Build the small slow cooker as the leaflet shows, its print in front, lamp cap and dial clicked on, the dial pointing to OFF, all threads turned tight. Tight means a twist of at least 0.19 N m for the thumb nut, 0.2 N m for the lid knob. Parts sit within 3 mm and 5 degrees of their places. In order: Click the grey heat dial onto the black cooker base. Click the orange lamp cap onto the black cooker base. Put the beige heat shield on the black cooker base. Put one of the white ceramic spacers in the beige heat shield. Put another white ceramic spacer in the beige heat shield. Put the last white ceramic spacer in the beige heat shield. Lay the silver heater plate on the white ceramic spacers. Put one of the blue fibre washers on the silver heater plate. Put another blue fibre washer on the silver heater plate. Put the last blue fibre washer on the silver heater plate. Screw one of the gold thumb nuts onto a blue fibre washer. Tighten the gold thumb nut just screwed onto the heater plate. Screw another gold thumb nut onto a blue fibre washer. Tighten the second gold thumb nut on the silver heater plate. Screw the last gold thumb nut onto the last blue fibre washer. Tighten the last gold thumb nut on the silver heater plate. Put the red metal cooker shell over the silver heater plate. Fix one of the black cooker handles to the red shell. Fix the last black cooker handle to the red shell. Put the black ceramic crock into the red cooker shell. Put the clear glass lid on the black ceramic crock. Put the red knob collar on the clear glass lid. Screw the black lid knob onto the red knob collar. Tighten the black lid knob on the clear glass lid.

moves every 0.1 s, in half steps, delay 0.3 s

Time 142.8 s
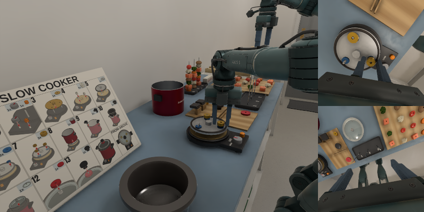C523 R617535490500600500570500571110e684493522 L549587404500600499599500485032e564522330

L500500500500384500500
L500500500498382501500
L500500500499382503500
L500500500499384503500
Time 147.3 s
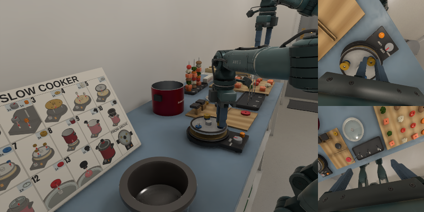C523 R617535490500600500570500571110e684493522 L549587403499600500481500402023e564521330

L500502500501616497500e497494502
L500502500499590498500
L500502500499546498500
hold
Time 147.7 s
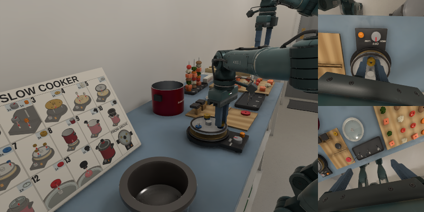C523 R617535490499600500570500571110e684493522 L549587403499600500410499457023e564521330

hold
hold
L502502499499500498510
L502502499499500498509
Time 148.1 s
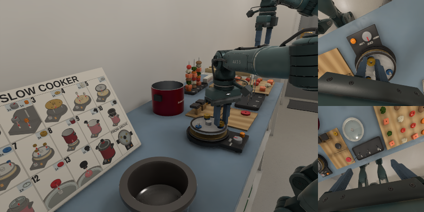C523 R617535490500600500570500571110e684493522 L549587403499600500405499467023e564521330

L500500500
hold
L498498501501474502500
L500500500501430502500
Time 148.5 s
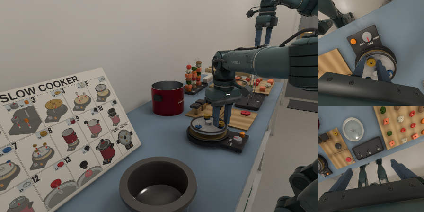C523 R617535490500600500570500571110e684493522 L549587403500600499405500468032e564521331

L500500500500396500500
L500500500498386501500
L500500500499384503500
L500500500499384503500
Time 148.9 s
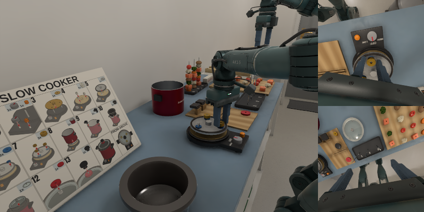C523 R617535490500600500570500571110e684493522 L549587403500600500436500423032e564521330

L500500500498382501500
L500500500500384500500
L500500500501384502500
L500500500499384503500e497494502
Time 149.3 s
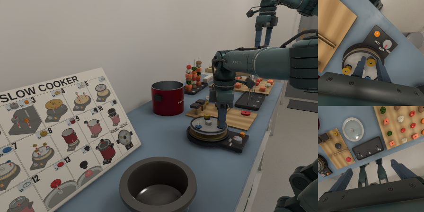C523 R617535490500600500570500571110e684493522 L549587403500600499504499400032e564522330

L500500500498384501500
L498500501498384501500
L500500500498384501500
L500500500501384502500
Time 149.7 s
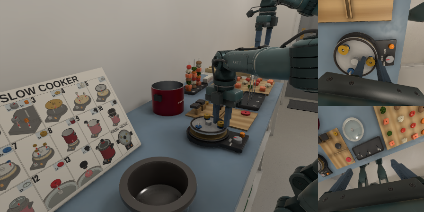C523 R617535490500600500570500571110e684493522 L549587404500600500577500437032e564521330

L500500500501384502500
L500500500498384501500
L500500500498384501500
L500500500498384501500
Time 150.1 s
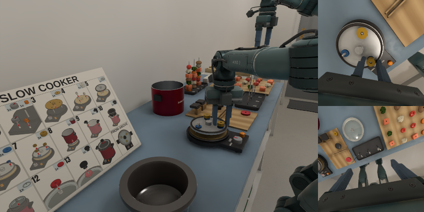C523 R617535490500600500570500571110e684493522 L549587403500600500599500516032e564522330

L500500500501384502500
L500500500501384502500e498494501
L502500499498384501500
L500500500498384501500
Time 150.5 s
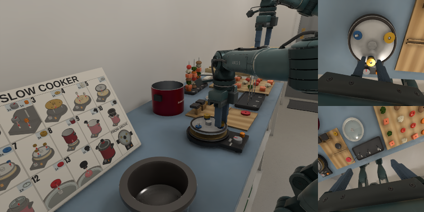C523 R617535490500600500570500571110e684493522 L549587404500600500553500585032e564522330

L500502500498384501500
L500500500499384503500
L500498500499384503500
L500500500501382502500
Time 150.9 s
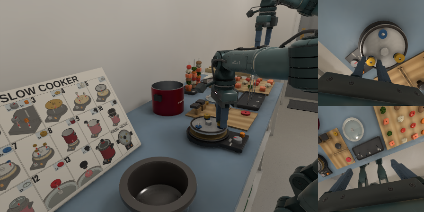C523 R617535490500600500570500571110e684493522 L549587403500600499472501596032e564522331

L500500500501408502500
L500500500500454500500
L500500500
hold
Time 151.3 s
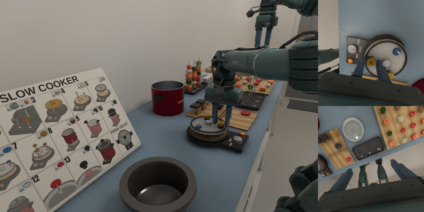C523 R617535490500600500570500571110e684493522 L549587403500600500412500548032e564522330

hold
L500500500500500500488
hold
hold
hold
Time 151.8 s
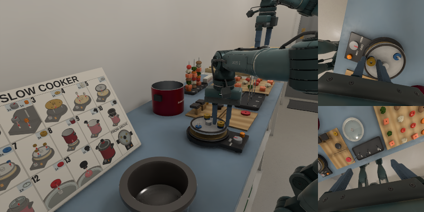C523 R617535490500600500570500571110e684493522 L549587403500600500410500543032e564522330

L500500500500528500494
L500500500500574500500
L500500500502608499500e499494498
L500500500501620497500
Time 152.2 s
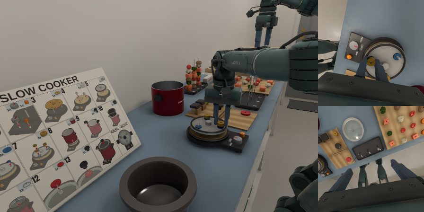C523 R617535490500600500570500571110e684493522 L549587403500600500411500545023e564522330

L500500500501622497500
L500500500501618497500
L500500500501616497500
L500500500501616497500
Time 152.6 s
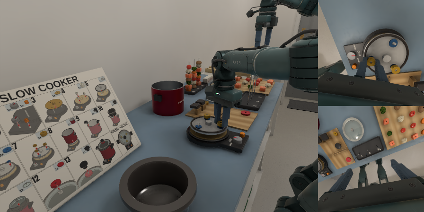C523 R617535490500600500570500571110e684493522 L549587403500600500467500594023e564522330

L500500500502616499500
L500500500502616499500
L500500500502614499500e498494501
L500500500501614497500
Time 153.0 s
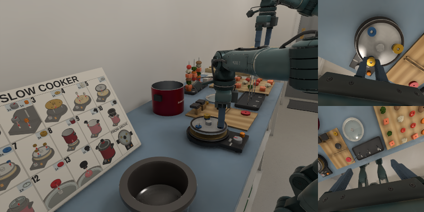C523 R617535490500600500570500571110e684493522 L549587403500600500549500587023e564522330

L501500502501614497500
L501500502501616497500
L501500502501616497500
L501500502501616497500
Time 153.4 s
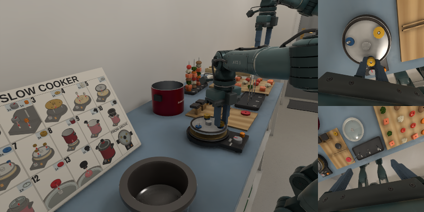C523 R617535490500600500570500571110e684492522 L549587403500600500597500522023e564521330

L501500502501614497500
L501500502501614497500
L501500502501616497500
L501500502501616497500e497494502
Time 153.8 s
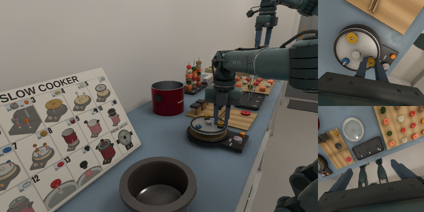C523 R617535490500600500570500571110e684493522 L549587403499600500576500434023e564522330

L501502502501614497500
L501502502501614497500
L502502499501616497500
L502502499501616497500
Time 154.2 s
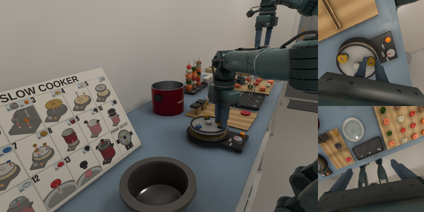C523 R617535490500600500570500571110e684493522 L549587403499600500513500401023e564521330

L502502499501616497500
L500502500501614497500
L500502500499590498500
L500502500499546498500
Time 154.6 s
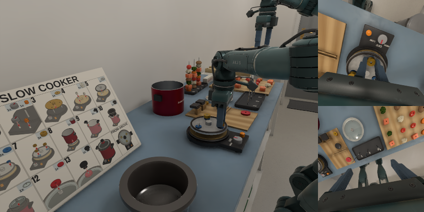C523 R617535490500600500570500571110e684493522 L549587403499600500427500432023e564521330

hold
hold
L502500499500500500510
L500500500500500500509
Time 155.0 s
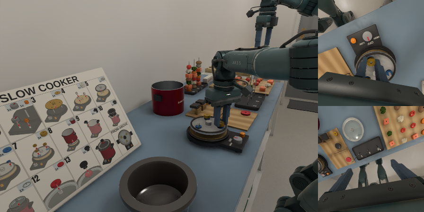C523 R617535490500600500570500571110e684493522 L549587404500600500406499467023e564522330

hold
L500500500
L500500500500492500500
L500500500500452500500
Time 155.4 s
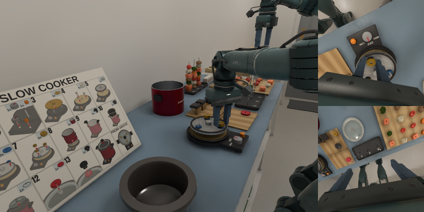C523 R617535490500600500570500571110e684493522 L549587403499600500406499467032e564522330

L500500500500410500500
L500500500500390500500e497494502
L500500500498384501500
L500500500499382503500
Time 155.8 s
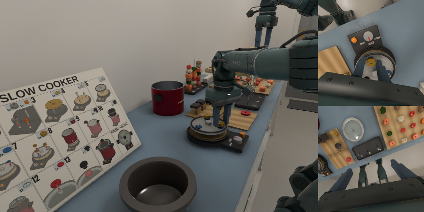C523 R617535490500600500570500571110e684493522 L549587403500600500416500446032e564522330

L500502500499384503500
L500500500498384501500
L500498500498384501500
L500500500498384501500
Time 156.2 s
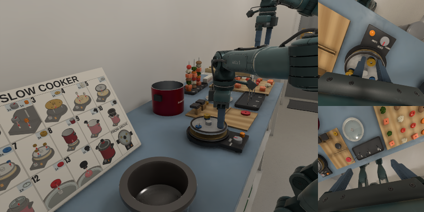C523 R617535490500600500570500571110e684493522 L549588403500600500484500401032e564521330

L500500500501384502500
L500500500501384502500
L500500500498384501500
L500500500498384501500e496496505
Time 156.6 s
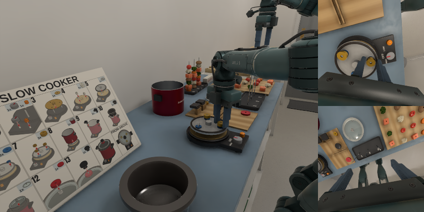C523 R617535490500600500570500571110e684493522 L549587403500600499563499422032e564522330

L500500500499384503500
L500500500499384503500
L500500500500382500500
L500500500500384500500
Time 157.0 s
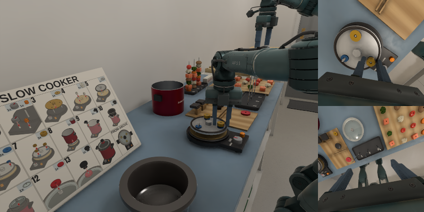C523 R617535490500600500570500571110e684493522 L549588403500600499600500495032e564521330

L500500500499384503500
L500500500499384503500
L500500500500384500500
L500500500500384500500e499496498
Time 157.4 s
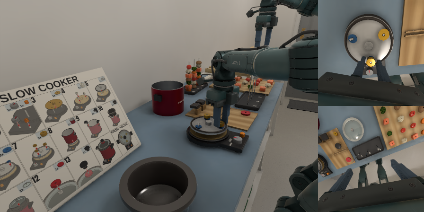C523 R617535490500600500570500571110e684493522 L549587403500600500570500572032e564522330

L500500500498384501500
L500500500499384503500
L500500500499384503500
L500500500499384503500
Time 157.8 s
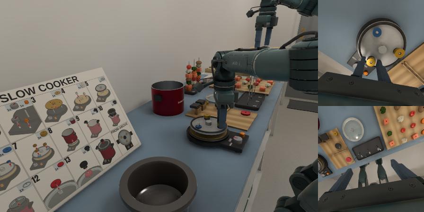C523 R617535490500600500570500571110e684493522 L549587403500600499482501598032e564522330

L500500500500390500500
L500500500500430500500
L500500500500474500500
hold
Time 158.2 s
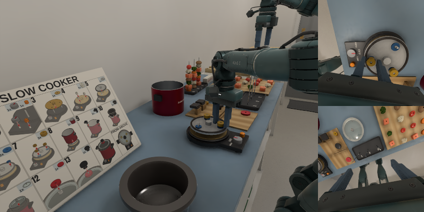C523 R617535490500600500570500571110e684493522 L549587403500600500415500553032e564522330

L500500500500500500500
hold
L500500500500500500488
hold
hold
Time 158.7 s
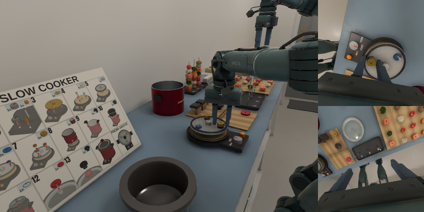C523 R617535490500600500570500571110e684493522 L549587403500600500410500543032e564522330

hold
L500500500500508500494
L500502500500550500500
L500504500502594499500e498494501
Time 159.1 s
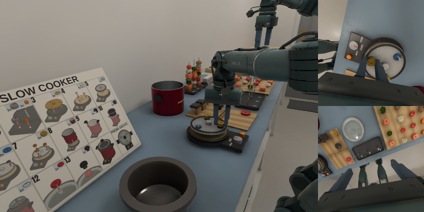C523 R617535490500600500570500571110e684493522 L549587403500600500410500543023e564522330

L500506500501618497500
L500508500501622497500
L500508500501622497500
L500508500501622497500
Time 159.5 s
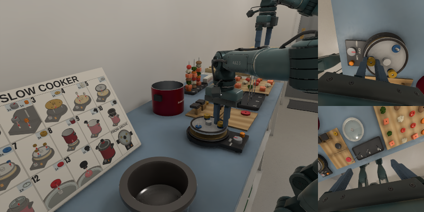C523 R617535490499600500570500571110e684492522 L549587403500600500447500585023e564522330

L500508500501622497500
L500508500501622497500
L500508500501622497500
L500508500501622497500
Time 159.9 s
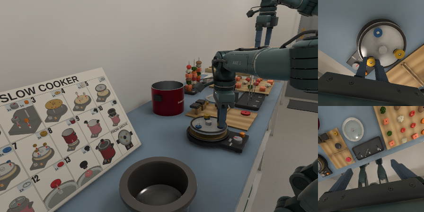C523 R617535490499600500570500571110e684493522 L549588403500600500532500595023e564522330

L500508500501622497500e496496505
L500508500501622497500e498494504
L500508500501620497500
L500508500501622497500
